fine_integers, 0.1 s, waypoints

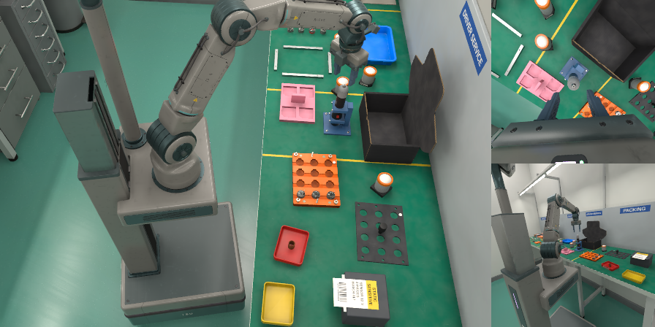R 611 158 238, 5 2 -100, 50 -87 1, 52. Base. Camera 151 -828 1229, 9 57 -82, 99 -14 0
61119,15768,23774,-30318,-8122,-851,5228,0,0,0

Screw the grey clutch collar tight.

58533,14977,26170,-29433,-10931,-3779,5228,3,0,-6
